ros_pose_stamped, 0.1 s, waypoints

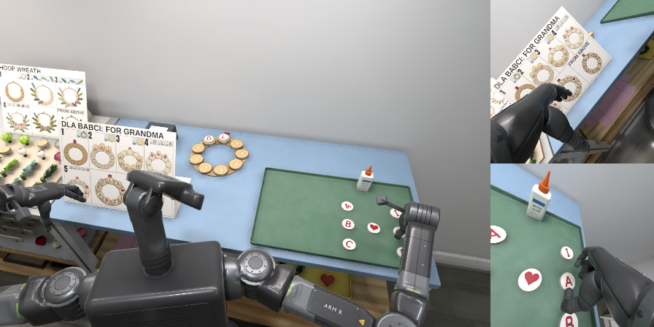R 244 -718 32, 0 1 -100, 74 -67 0, 30, tips 16 16 107, 16 78 108, 6 44 74, -10 40 66, -22 39 59. L 338 308 147, 3 -3 -100, -79 61 -4, 96, tips 15 12 123, 21 -106 124, 4 -106 125, -13 -107 122, -28 -104 102. Base. Camera -246 -168 880, 70 -7 -71, -11 -99 -1
right_pose: {position: {x: 0.2436, y: -0.7177, z: 0.0316}, orientation: {x: -0.914, y: -0.406, z: -0.003, w: 0.002}}
right_gripper: {position: 0.0302}
right_thumb: {thumb_x: 0.0160, thumb_y: 0.0158, thumb_z: 0.1069}
right_index: {index_x: 0.0160, index_y: 0.0782, index_z: 0.1077}
right_middle: {middle_x: 0.0062, middle_y: 0.0437, middle_z: 0.0739}
right_ring: {ring_x: -0.0102, ring_y: 0.0402, ring_z: 0.0656}
right_little: {little_x: -0.0218, little_y: 0.0394, little_z: 0.0593}
left_pose: {position: {x: 0.3382, y: 0.3079, z: 0.1468}, orientation: {x: -0.444, y: 0.896, z: -0.020, w: 0.008}}
left_gripper: {position: 0.0960}
left_thumb: {thumb_x: 0.0151, thumb_y: 0.0120, thumb_z: 0.1231}
left_index: {index_x: 0.0211, index_y: -0.1057, index_z: 0.1242}
left_middle: {middle_x: 0.0040, middle_y: -0.1062, middle_z: 0.1253}
left_ring: {ring_x: -0.0125, ring_y: -0.1069, ring_z: 0.1215}
left_little: {little_x: -0.0281, little_y: -0.1044, little_z: 0.1022}
base: {forward: 0.0000, left: 0.0000, turn_left: 0.000}

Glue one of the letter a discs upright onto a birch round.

right_pose: {position: {x: 0.2403, y: -0.7210, z: 0.0310}, orientation: {x: -0.916, y: -0.401, z: -0.001, w: 0.001}}
right_gripper: {position: 0.0298}
right_thumb: {thumb_x: 0.0160, thumb_y: 0.0157, thumb_z: 0.1076}
right_index: {index_x: 0.0160, index_y: 0.0783, index_z: 0.1077}
right_middle: {middle_x: 0.0062, middle_y: 0.0437, middle_z: 0.0740}
right_little: {little_x: -0.0216, little_y: 0.0394, little_z: 0.0594}
left_pose: {position: {x: 0.3382, y: 0.3080, z: 0.1467}, orientation: {x: -0.444, y: 0.896, z: -0.022, w: 0.008}}
base: {forward: 0.0009, left: -0.0006, turn_left: 0.000}
